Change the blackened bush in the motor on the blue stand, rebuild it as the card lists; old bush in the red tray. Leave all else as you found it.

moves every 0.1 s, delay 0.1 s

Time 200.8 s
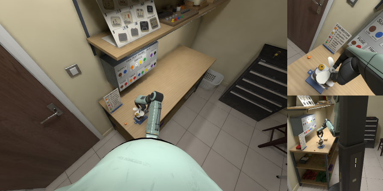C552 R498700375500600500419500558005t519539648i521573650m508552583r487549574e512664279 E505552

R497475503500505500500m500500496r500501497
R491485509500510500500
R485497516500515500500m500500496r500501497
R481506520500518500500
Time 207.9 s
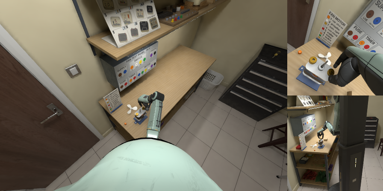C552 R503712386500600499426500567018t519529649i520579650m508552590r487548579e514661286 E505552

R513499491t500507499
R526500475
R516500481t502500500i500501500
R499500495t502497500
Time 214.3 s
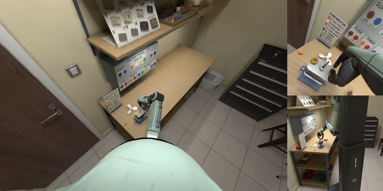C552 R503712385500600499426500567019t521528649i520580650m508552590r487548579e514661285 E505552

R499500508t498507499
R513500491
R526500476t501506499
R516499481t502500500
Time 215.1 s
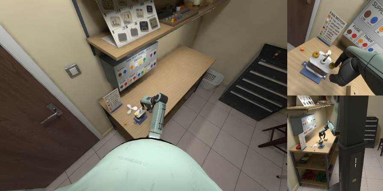C552 R507712381500600500426500567017t519532648i520584650m508552590r487548579e514663280 E505552

R493500488i501494499
R498500487i501493499
R499500490i501492499
R490501505i501490498
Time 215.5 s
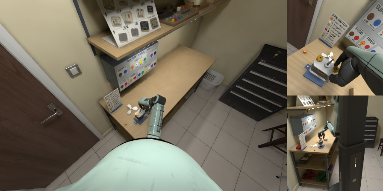C552 R505712377500600500426500567018t519532648i520585651m508552590r487548579e513664276 E505552

R481501519i501490498
R488500517i500497499
R502500508i499503501
R509499505i499505501
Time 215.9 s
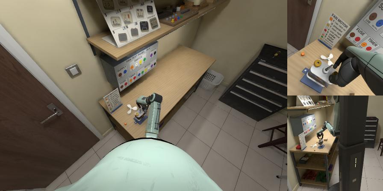C552 R500712382500600499426501567017t522528649i521576649m508552590r487548579e513663281 E505552

R509500507t496504500
R506500510t496505500
R503500512
R500500512t497507499
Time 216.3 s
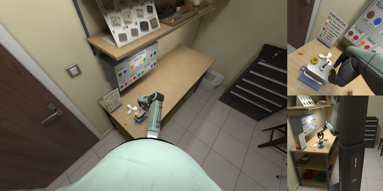C552 R503712385500600499426500567019t520528650i520580650m508552590r487548579e514661285 E505552

R499499508
R513499491t500507498
R526500475
R517500481t502500500
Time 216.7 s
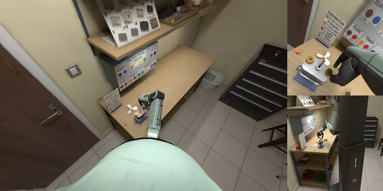C552 R508712383500600500426500567012t517535648i520580650m508552590r487548579e516662282 E505552

R499500495t502497501
R489501498i501495500
R487501496t501498500i501495499
R489500491i501495499
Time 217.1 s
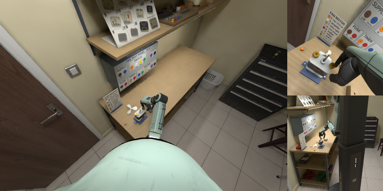C552 R507712381500600500426500567016t519533649i520584651m508552590r487548579e514663280 E505552

R492500487t500499500i501494499
R497500486i501493499
R499500490i501491498
R490501506i501490498
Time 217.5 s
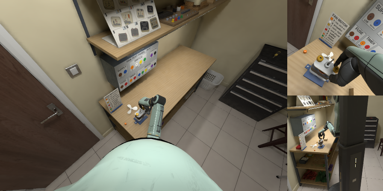C552 R505712377500600500426500567018t519532649i520585651m508552590r487548579e513664276 E505552

R481501520i501490498
R488500517i500497500
R502500507i499503501
R509499505i499505501
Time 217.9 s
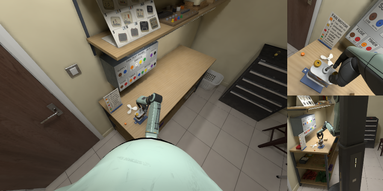C552 R500712382500600499426501567017t521528649i521576649m508552590r487548579e513663281 E505552

R509500507t497504499
R506500510t497505499
R503500511t498505499
R501500507t499506499
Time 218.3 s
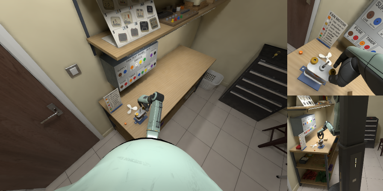C552 R503712385500600500426500567018t519529649i520580650m508552590r487548579e514661285 E505552

hold
hold
Rt502503500
Rt503503500
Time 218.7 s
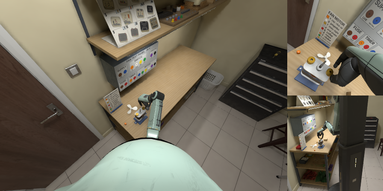C552 R504712386500600500426500567015t517533648i520580650m508552590r487548579e514661285 E505552

R499501501
R497501504t504502500
R498500504
R513500490t505501500
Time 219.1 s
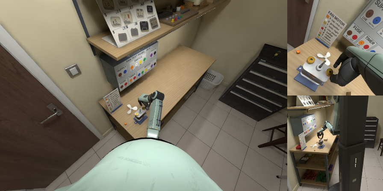C552 R503712387500600500426500567014t517533649i520580650m508552590r487548579e514661286 E505552

R526500476
R516500481t502499500
R499500494t499498500
R489501498t498498500
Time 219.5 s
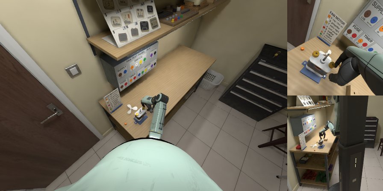C552 R510712381500600501426499567016t522533649i520584650m508552590r487548579e515663281 E505552

R487501496i501496499
R489500491i501495499
R493500487i501494499
R498500487i501493499
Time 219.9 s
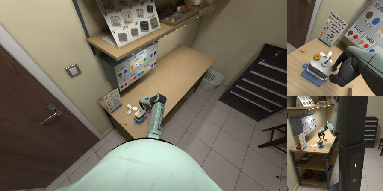C552 R506712379500600500426500567018t520532649i520585650m508552590r487548579e514664278 E505552

R500501489i501490499
R499501496i501489498
R496500504i501489498
R498500512i501490498
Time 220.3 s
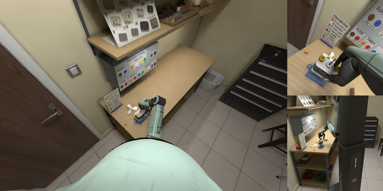C552 R504712376500600500426500567016t520532649i520582650m508552590r487548579e513664277 E505552

R502500517500502500500
R503499513501514499500
R503499505500528499500
R501499500500533500500i499498500
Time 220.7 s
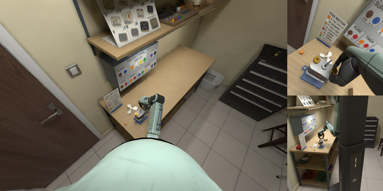C552 R504712381500600499436501577014t520532649i521576649m508552590r487548579e512665275 E505552

R500499499501532500500i499499500
R501500500501530499500i499499500
R501500500501529499500i500499500
R500500500501524500500i499500500
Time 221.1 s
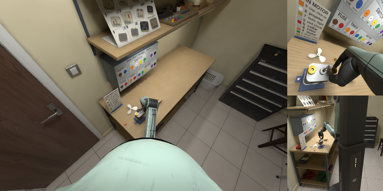C552 R505712381500600500479500598014t520532649i520578650m508552590r487548579e509667267 E505552

R500500500501513500500
Ri499501500
Ri500502500
hold
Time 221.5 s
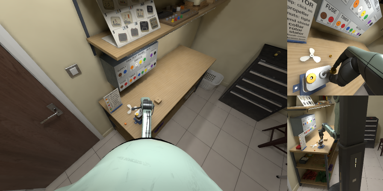C552 R505712381500600501497499600015t520532649i520578650m508552590r487548579e508667266 E505552

Rt500503500i501497500
Rt499505500i500495500
Rt500505500
Rt500504500i499500500
